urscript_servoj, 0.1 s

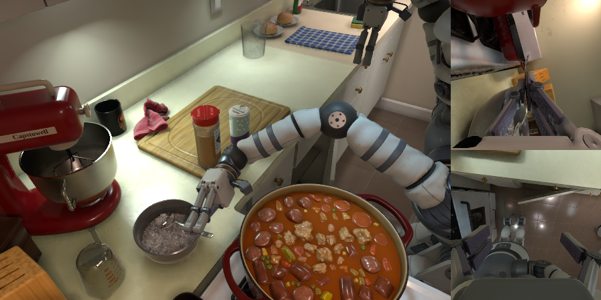R joints 168 28 79 80 -39 -115 59, 311 -139 248, 0 0 -100, 0 -100 0, 120. L joints 136 -10 -34 70 -61 -68 16, 488 528 103, -13 99 -2, 27 6 96, 2. Torso joints 398. Camera 194 865 687, 40 -65 -64, -87 -49 -5
servoj([2.9374, 0.4826, 1.3855, 1.3978, -0.6847, -2.0115, 1.0353]) # right
rq_move(0) # right
servoj([2.3701, -0.1721, -0.5934, 1.2227, -1.0687, -1.1931, 0.2826]) # left
rq_move(251) # left
set_torso([0.398])

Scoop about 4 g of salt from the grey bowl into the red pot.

servoj([2.4014, -0.1922, -0.6137, 1.2602, -1.0442, -1.1474, 0.4470]) # left
rq_move(254) # left
